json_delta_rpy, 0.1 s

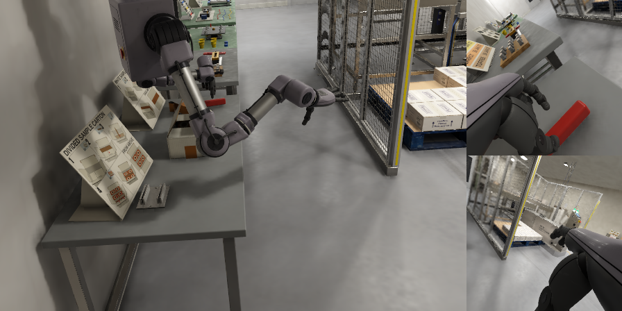R 549 -274 231, 30 37 -88, 90 20 39, 96, tips 15 -38 107, 29 133 104, 5 133 105, -19 133 102, -45 124 84. L 401 574 75, 0 0 -100, -36 -93 0, 26, tips 15 -18 124, 23 -75 125, 5 -44 75, -11 -40 66, -27 -37 60. Base. Camera -234 -1513 814, 29 84 -46, 93 -36 -7

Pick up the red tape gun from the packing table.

{"left": {"grip": 0.56, "thumb": {"thumb_x": 0.0, "thumb_y": 10.4, "thumb_z": -0.8}, "index": {"index_x": 1.0, "index_y": -9.5, "index_z": -0.8}, "middle": {"middle_x": 0.0, "middle_y": -14.9, "middle_z": 21.4}, "ring": {"ring_x": 0.0, "ring_y": -5.0, "ring_z": 23.0}, "little": {"little_x": 1.0, "little_y": 0.0, "little_z": 17.0}}}
